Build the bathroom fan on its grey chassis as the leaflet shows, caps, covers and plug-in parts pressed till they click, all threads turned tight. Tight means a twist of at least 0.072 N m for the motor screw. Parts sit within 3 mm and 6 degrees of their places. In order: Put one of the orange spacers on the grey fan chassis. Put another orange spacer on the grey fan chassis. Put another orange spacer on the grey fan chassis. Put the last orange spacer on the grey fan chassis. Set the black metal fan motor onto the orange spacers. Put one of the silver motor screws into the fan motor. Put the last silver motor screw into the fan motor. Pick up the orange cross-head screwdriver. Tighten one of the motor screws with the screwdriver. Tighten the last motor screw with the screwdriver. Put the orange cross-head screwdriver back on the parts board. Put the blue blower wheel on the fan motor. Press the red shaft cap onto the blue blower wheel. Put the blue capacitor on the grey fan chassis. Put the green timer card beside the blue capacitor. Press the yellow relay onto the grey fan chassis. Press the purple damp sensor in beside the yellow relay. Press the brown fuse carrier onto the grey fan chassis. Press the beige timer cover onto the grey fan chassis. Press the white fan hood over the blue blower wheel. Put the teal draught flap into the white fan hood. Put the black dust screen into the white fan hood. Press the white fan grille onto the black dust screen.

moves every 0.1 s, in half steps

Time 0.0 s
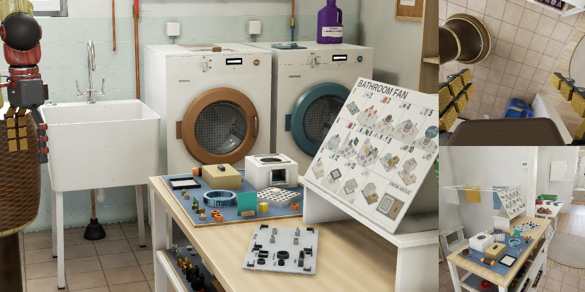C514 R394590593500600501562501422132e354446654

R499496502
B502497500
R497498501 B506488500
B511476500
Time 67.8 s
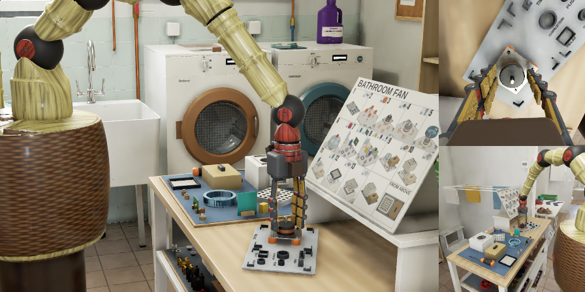C514 R542639620500600500411500454055e472494642

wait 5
R496496500
hold
hold
hold
R497478501
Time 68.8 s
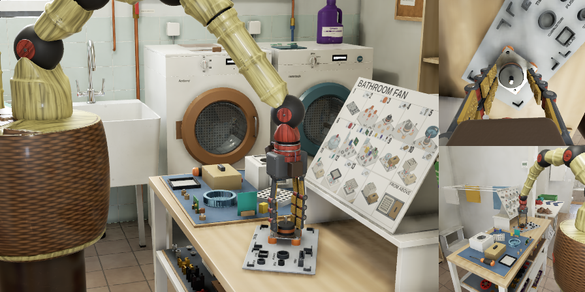C514 R542639620500600500411500454055e472494642

R496458500
R494438504
R486436511500500500460
R472444531500500500460
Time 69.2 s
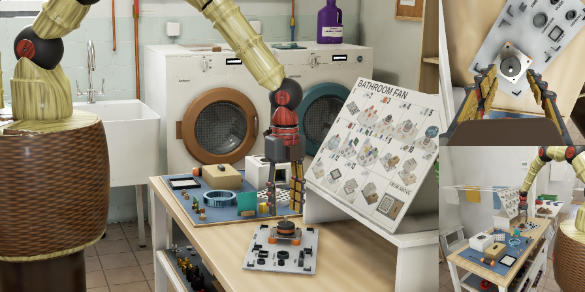C514 R540627621501600500411501454055e468486644

R453458553500498500460
R435474571
R428482581501496503463
R422492585501496503500
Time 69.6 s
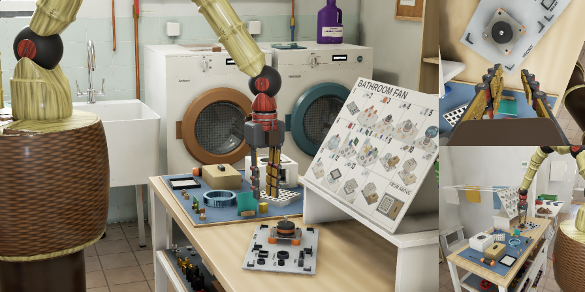C514 R527623637501600500412500452029e461474651

R424496586
R422500585502498501500
R425500584502496501500
R425500584
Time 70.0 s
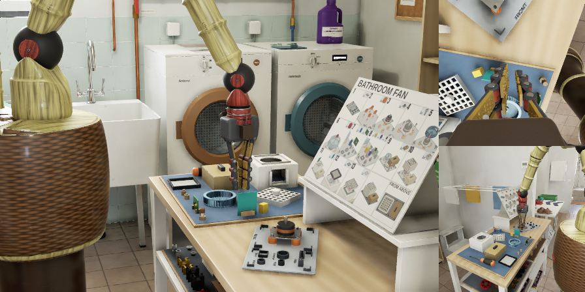C514 R512623655501600500413501450013e454467661

R424498586502498501500
R422498585502498501500
R422498585502496501500
R422500585
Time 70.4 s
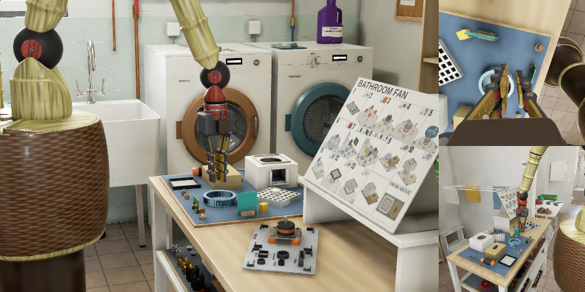C514 R496623672501600500414501448013e448462671

R424504586502496501500
R428512581
R433522577
R444536562502498501500
